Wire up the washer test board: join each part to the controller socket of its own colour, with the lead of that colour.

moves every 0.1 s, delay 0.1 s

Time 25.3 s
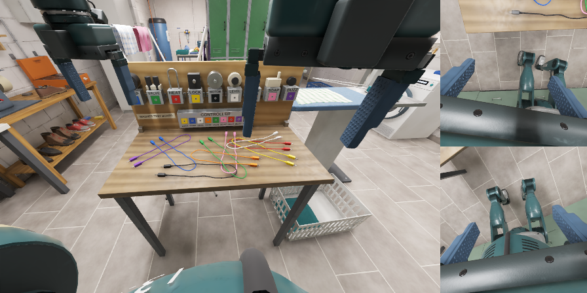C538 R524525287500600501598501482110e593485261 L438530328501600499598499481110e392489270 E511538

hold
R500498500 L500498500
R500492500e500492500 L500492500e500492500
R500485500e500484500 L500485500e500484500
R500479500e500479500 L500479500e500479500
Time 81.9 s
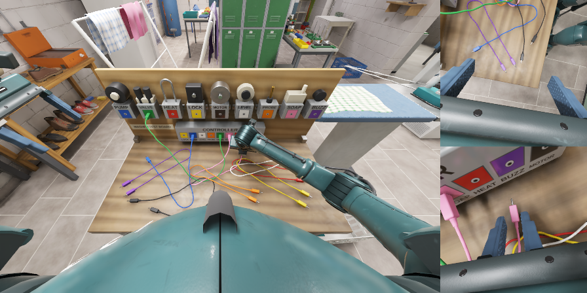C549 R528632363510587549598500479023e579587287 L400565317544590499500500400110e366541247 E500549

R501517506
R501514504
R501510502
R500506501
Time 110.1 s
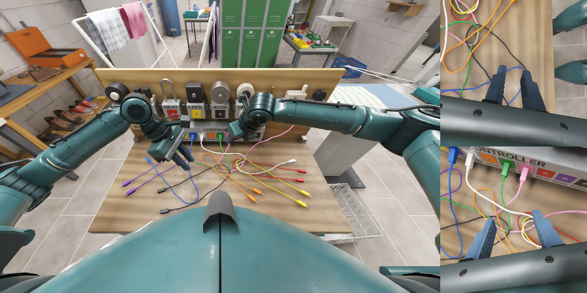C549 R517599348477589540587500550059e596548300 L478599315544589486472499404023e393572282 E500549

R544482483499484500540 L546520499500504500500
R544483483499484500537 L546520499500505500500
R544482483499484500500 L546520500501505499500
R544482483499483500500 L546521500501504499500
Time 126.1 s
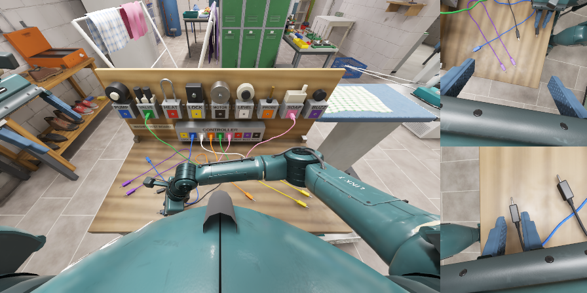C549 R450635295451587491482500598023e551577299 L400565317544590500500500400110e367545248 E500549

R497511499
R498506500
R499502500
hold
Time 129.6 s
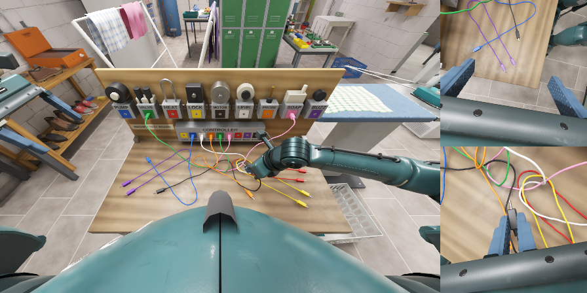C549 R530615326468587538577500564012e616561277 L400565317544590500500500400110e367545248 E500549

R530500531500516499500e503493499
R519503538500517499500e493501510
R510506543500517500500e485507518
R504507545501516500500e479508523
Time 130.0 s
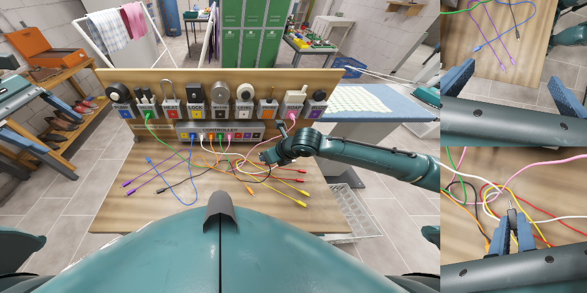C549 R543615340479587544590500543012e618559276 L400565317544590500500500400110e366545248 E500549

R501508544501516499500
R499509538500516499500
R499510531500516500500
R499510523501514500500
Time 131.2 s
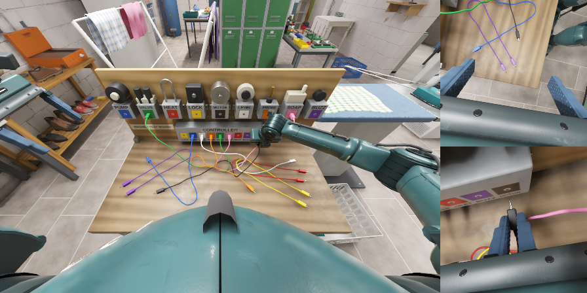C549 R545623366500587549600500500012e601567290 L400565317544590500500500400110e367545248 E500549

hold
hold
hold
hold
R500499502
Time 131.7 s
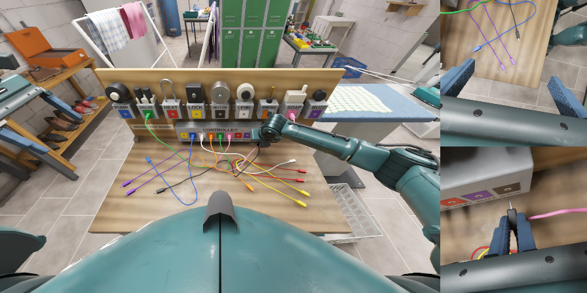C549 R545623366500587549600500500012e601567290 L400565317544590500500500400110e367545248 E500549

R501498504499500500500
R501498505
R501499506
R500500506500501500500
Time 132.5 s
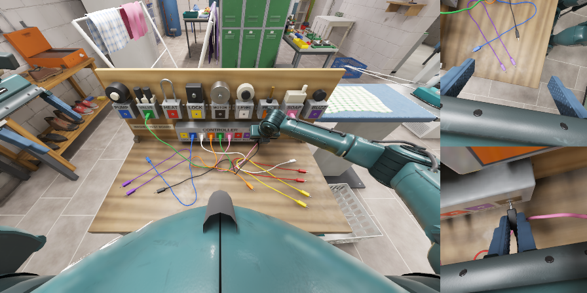C549 R545622370500588548600500499012e598566292 L400565317544590500500500400110e367545248 E500549

R500500507
R500500508
R501500508
R501500509
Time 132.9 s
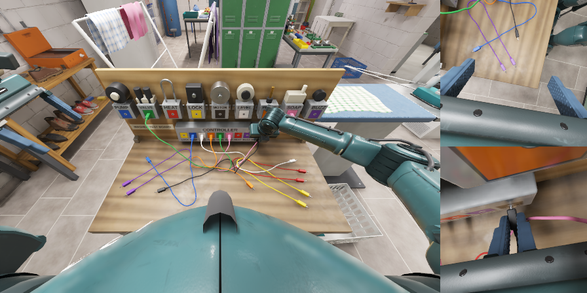C549 R545622372500588547600500499012e597566293 L400565317544590500500500400110e367545248 E500549

R501500510
R501500512
R501500513
R501500514
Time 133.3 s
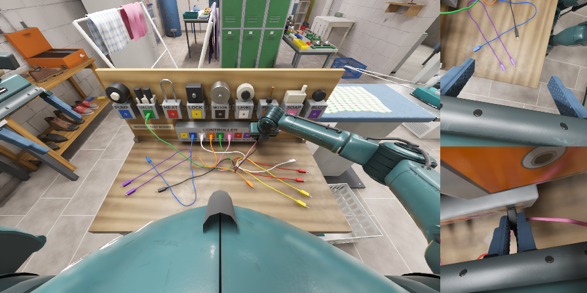C549 R545622374500589546600500500012e596566294 L400565317544590500500500400110e367545249 E500549

R501500516
R500502502500500500500
R500501502502500500500
hold
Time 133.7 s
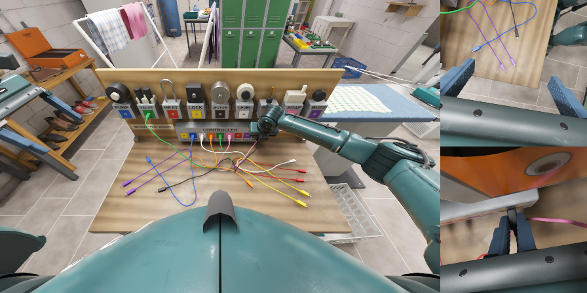C549 R545622373500589546600500499012e596566294 L400565317544590500500500400110e367545248 E500549

hold
hold
hold
R500500501502500501500
R500500499
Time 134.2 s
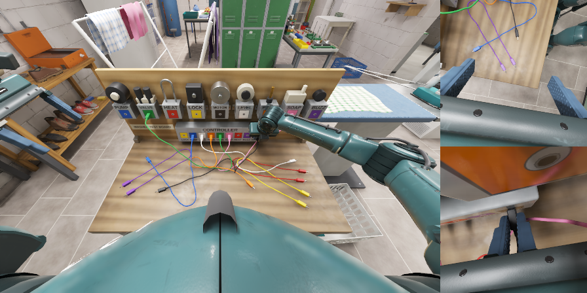C549 R545623373500588547600500499012e596566294 L400565317544590500500500400110e367545248 E500549

R500500498501500500500
hold
hold
R500500499500500500511
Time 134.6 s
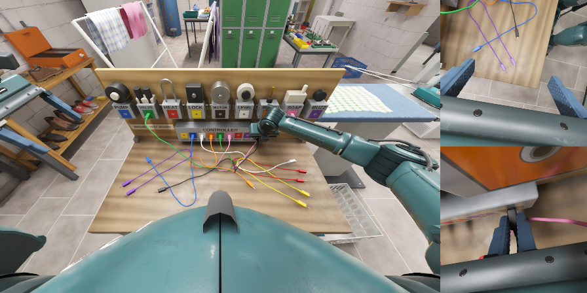C549 R545623373500588548600500499012e597566293 L400565317544590500500500400110e367545248 E500549

hold
R500498496
R500496493500501500500
R500493487500502500500
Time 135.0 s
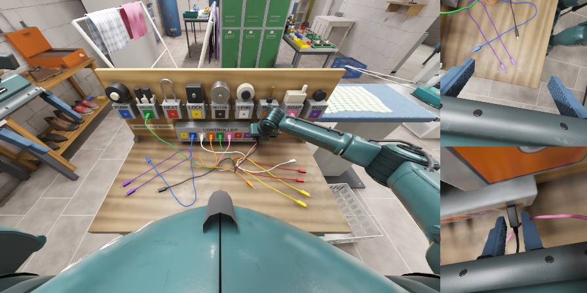C549 R545622372500588548600500499023e597566293 L400565317544590500500500400110e367545248 E500549

R501491482500503500500
R500490477501506500500
R500490474501509499500
R500492472500512499500
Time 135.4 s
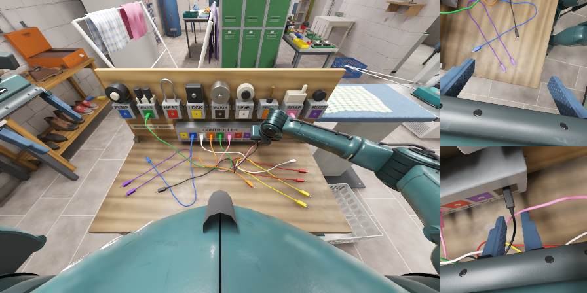C549 R545618363504587549600500492023e601566290 L400565317544590500500500400110e366545248 E500549

R501493472500514500500e503500497
R501495472500516500500
R500496471500517500500
R499496471499517500500
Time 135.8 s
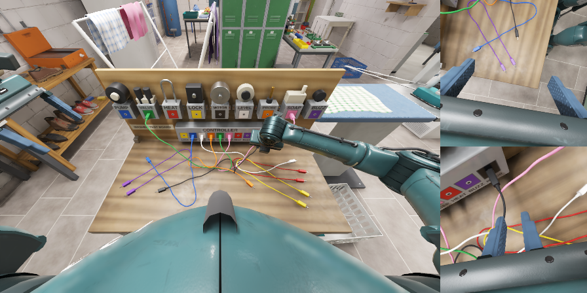C549 R545615351515587547595500470023e602567289 L400565317544590500500500400110e366545248 E500549

R500495472499518500500
R502495472500518500500
R503494474500518499500
R506492479500517499500e496502503
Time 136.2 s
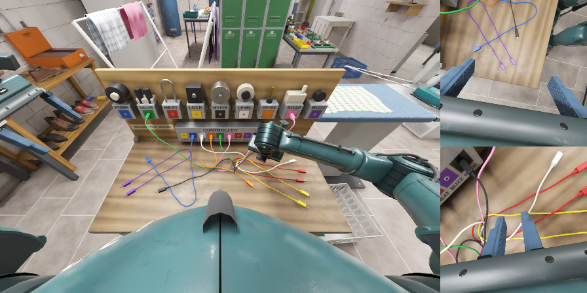C549 R545613338526587541584501446023e601570288 L400565317544590500500500400110e367545248 E500549

R511491485500517500500e501493504
R518489493500518500500e505487504
R522488499500518500500e507484503
R525490503499517500500e509483501
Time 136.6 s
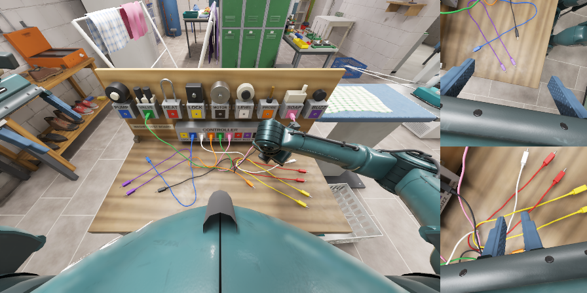C549 R551609333536587533566501425023e601568289 L400565317544590500500500400110e367545248 E500549

R527492504499517500500e511482500
R528494504500517500500e512481499
R529496504500518500500e512478499
R530496504500518500500e512477498
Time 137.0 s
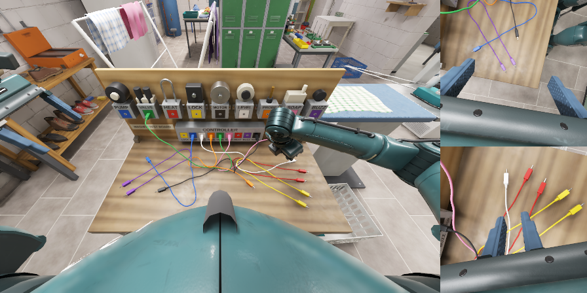C549 R563605334543588522545500411023e606560289 L400565317544590500500500400110e367545248 E500549

R529497504500517499500e510479498
R529497504500517499500e509482497
R529497504500517500500e508489495
R528498504500517500500
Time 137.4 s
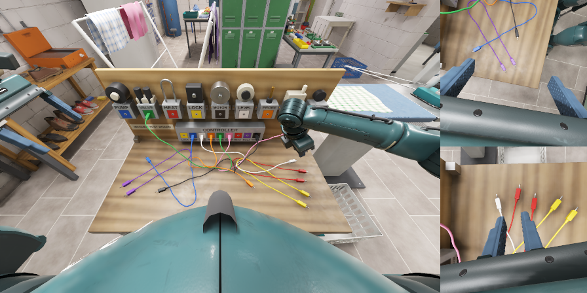C549 R576604336548587510519500402023e610551288 L400565317544590500500500400110e367545248 E500549

R527501503500517500500
R522510503500515500500
R517520502500512499500
R510532501500509499500
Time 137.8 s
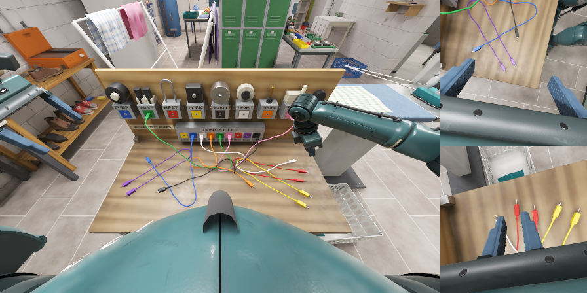C549 R587607337548588498495500400023e613551286 L400565317544590500500500400110e367545248 E500549

R504540501500507499500
R501541501500505499500
R500537500500504499500e491513504
R500527499
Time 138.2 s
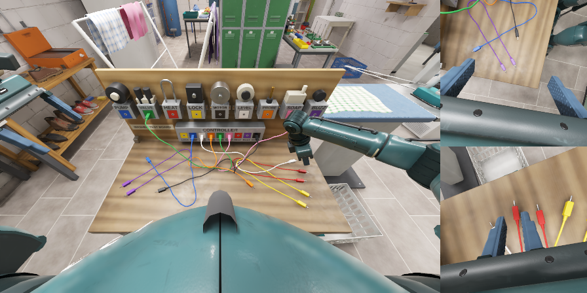C549 R589624338549587492485499401023e610558286 L400565317544590500500500400110e366545248 E500549

R500516500501502500500
R500507500
R500502500500500500500
hold
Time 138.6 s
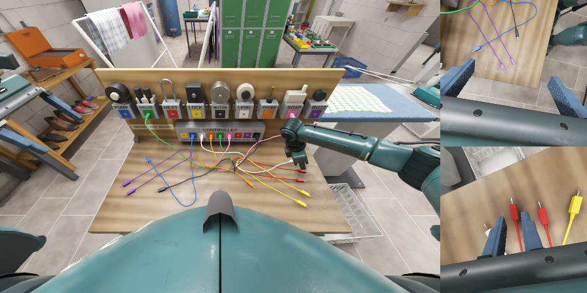C549 R589630338549587491482500402023e608561287 L400565317544590500500500400110e367545248 E500549

hold
R501504500
R502509500
R504514500
R506517499
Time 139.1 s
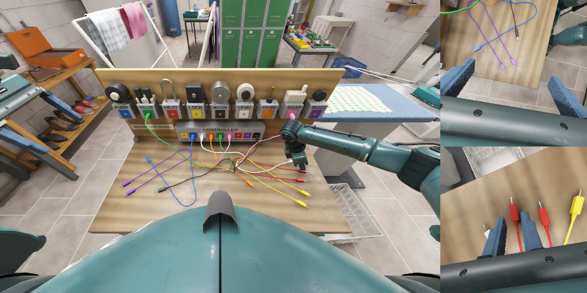C549 R589632337549587491483500402023e607562287 L400565317544590500500500400110e367545248 E500549

R505517499
R504514499
R502510500
R502506500
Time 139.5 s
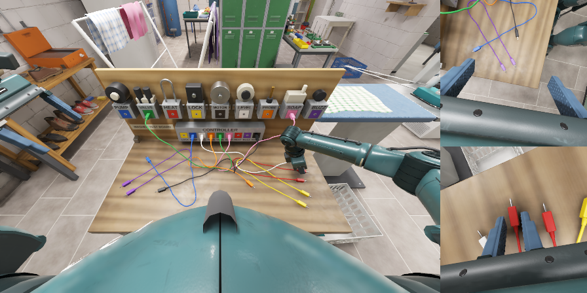C549 R592639337549587491482500402023e606564286 L400565317544590500500500400110e367545248 E500549

R501503500
hold
hold
R500500500500500500477
hold
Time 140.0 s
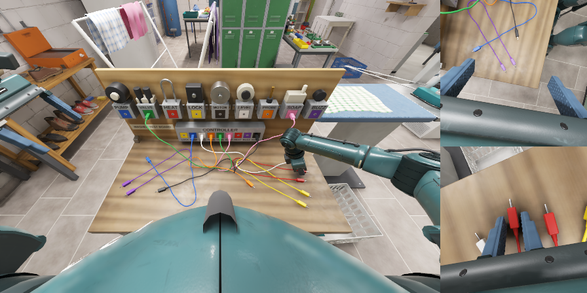C549 R592640337549586491483500402023e606565286 L400565317544590500500500400110e367545248 E500549

hold
hold
hold
hold
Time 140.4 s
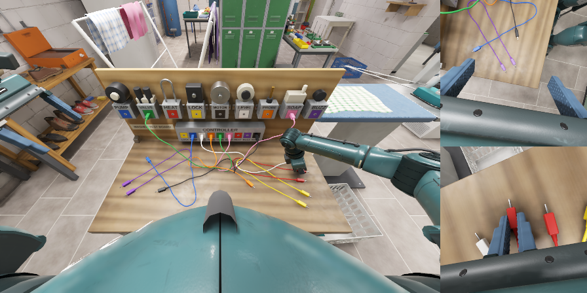C549 R592640337549586491483500402012e606565286 L400565317544590500500500400110e367545248 E500549

R500494500
R500487500
R500476500500499500500
R500466500500498500500e510483499
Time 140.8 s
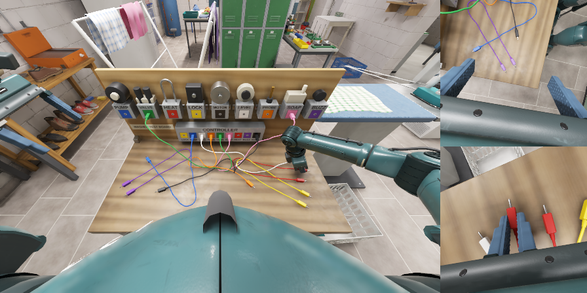C549 R592636337549586491483500401012e607564286 L400565317544590500500500400110e367545248 E500549

R501457500e511479499
R500452500500499500500e510480498
R498451501500497500500e508480499
R496455502499496499500
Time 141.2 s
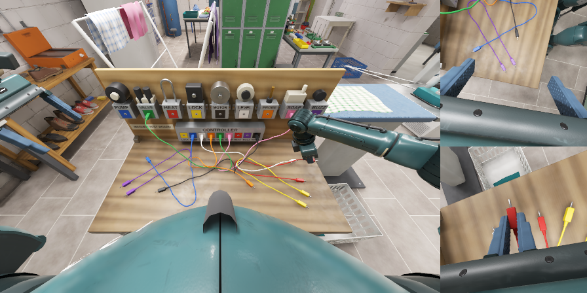C549 R592617337549587494486501401012e612556285 L400565317544590500500500400110e367545248 E500549

R490463503499493499500
R483472505500490500500e496486508
R476481508500486500500e492484512
R471487509500484500500e489486514
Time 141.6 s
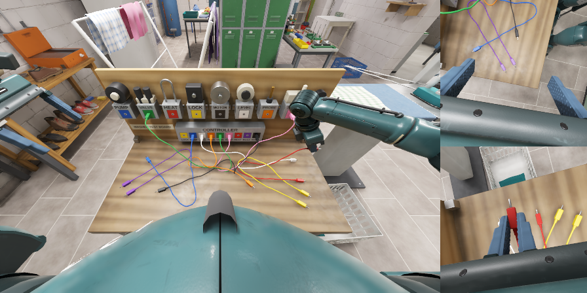C549 R586602339550586500499500400012e612549287 L400565317544590500500500400110e367545248 E500549

R468490510500483500500e487486515
R468491510500483500500e486489514
R468491510500482500500e487492512
R468492510500482501500
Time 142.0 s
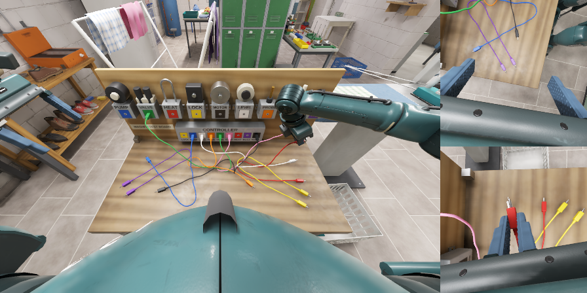C549 R572597343549586513525500403012e607543293 L400565317544590500500500400110e367545248 E500549

R468494510500482501500
R469498510500482500500
R471505509500483500500
R472511508500483500500
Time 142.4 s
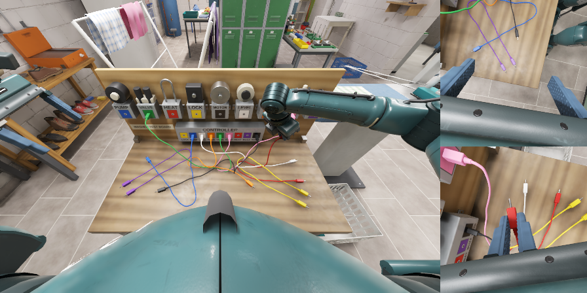C549 R558596348544586526550500414012e601542298 L400565317544590500500500400110e367545248 E500549

R474518508499482501500
R475522508500482501500e490507505
R476524507500482501500e490505505
R475523507500482500500e489513504
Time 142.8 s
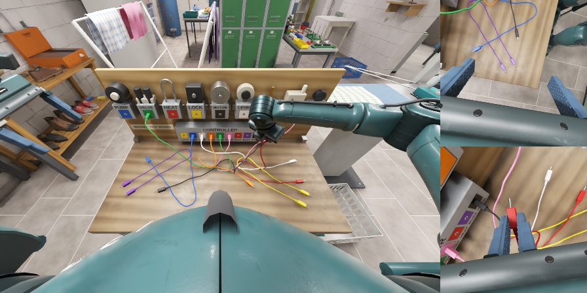C549 R547604351535586536572500430012e595545301 L400565317544590500500500400110e367545248 E500549

R474522507500483500500
R473520508500483501500
R471515509500482501500
R471512509500482500500
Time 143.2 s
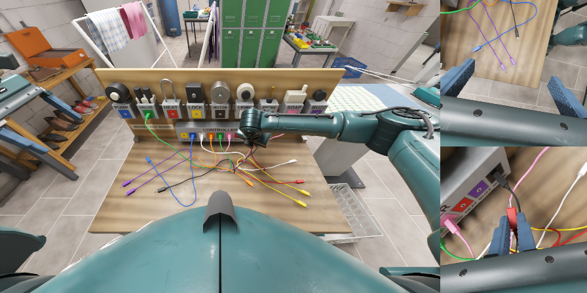C549 R535613355524586544587500452012e590550303 L400565317544590500500500400110e367545248 E500549

R473509511500482500500
R477508513500482501500
R484509514500483501500e495499502
R491510514500484500500
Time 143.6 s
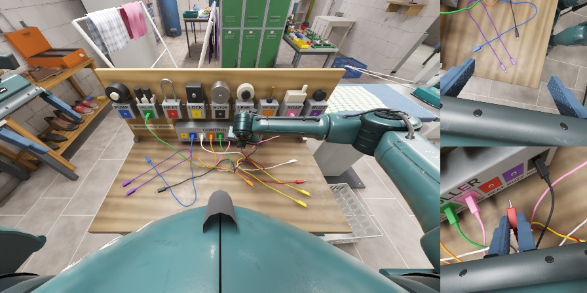C549 R524617360511586549597500477012e585552304 L400565317544590500500500400110e367545248 E500549

R496510513500486500500
R499511511500489501500
R501509507501492500500
R501506504501495500500
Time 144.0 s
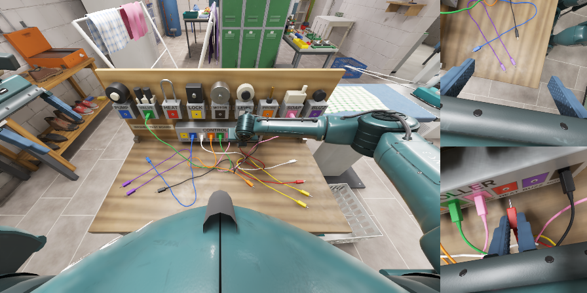C549 R523622365502586551600500497012e585553304 L400565317544590500500500400110e367545248 E500549

hold
hold
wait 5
R499500501
R499500503499500500500
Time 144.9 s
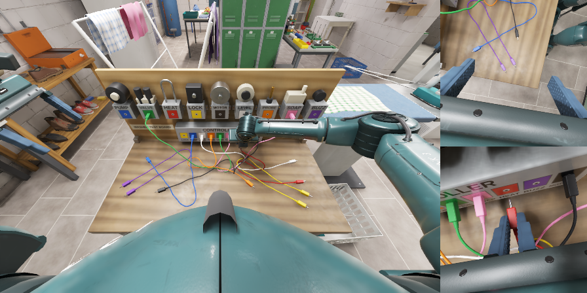C549 R523623366500586551600500499012e585554304 L400565317544590500500500400110e367545248 E500549

R499501504
R500500506
R500500506
R500500506
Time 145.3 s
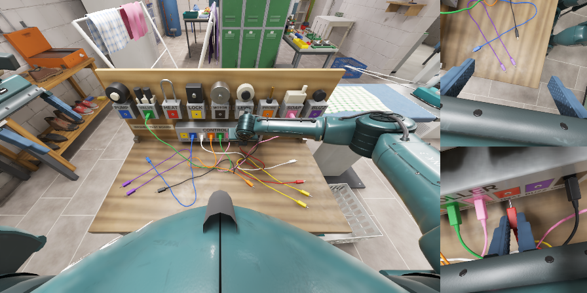C549 R522623368500586550600500500012e584554304 L400565317544590500500500400110e367545248 E500549

R500500506
R500500505
R500500505
R500500507
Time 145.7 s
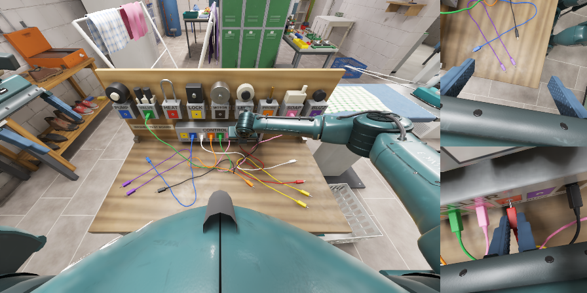C549 R522623370500586550600500500012e583554305 L400565317544590500500500400110e367545248 E500549

R500500508
R501500509
R501500509
R501500511
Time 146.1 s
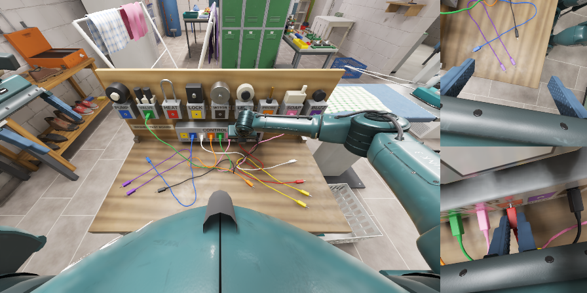C549 R522623372500587550600500500012e582554305 L400565317544590500500500400110e366545248 E500549

R501501513
R501501515
R501501515
R501500515
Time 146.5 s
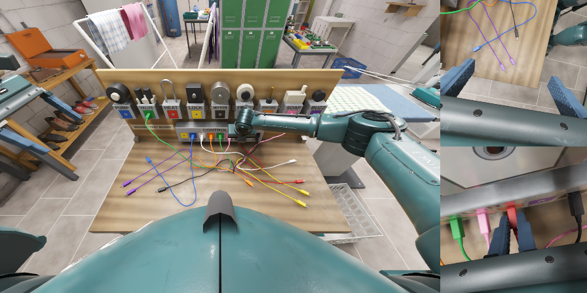C549 R522623374500587549600500499012e581554306 L400565317544590500500500400110e366545249 E500549

R501500518
R500501502501500500500
hold
hold
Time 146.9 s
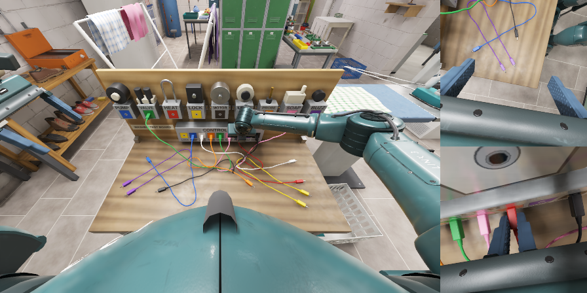C549 R522623373500588548600500500012e581554306 L400565317544590500500500400110e366545248 E500549

hold
hold
hold
R500499500503500500500
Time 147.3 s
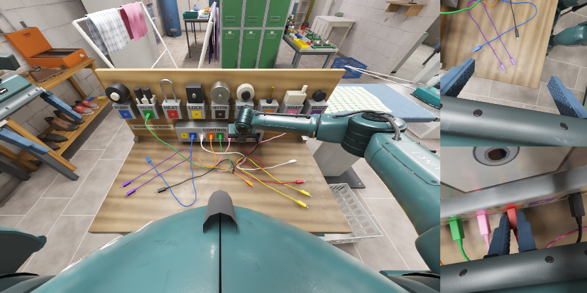C549 R522623373500588548600500500012e581554306 L400565317544590500500500400110e366545248 E500549

R500499498
R500499498
hold
hold
R500499499500500500511 L503502500500498500460
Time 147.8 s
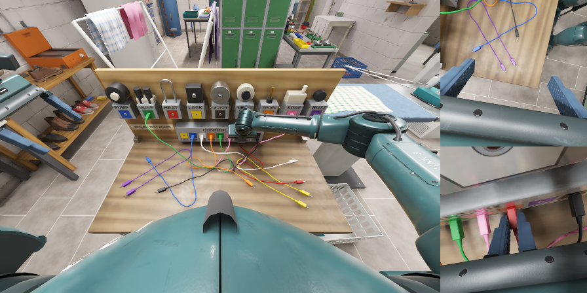C549 R522623373500587550600500500012e582554305 L400565317544590500500500400110e367545248 E500549

R500500499 L506505500500496499460
L510510499500493499460
L515514500500491499460
R501497497 L519517501500488498460
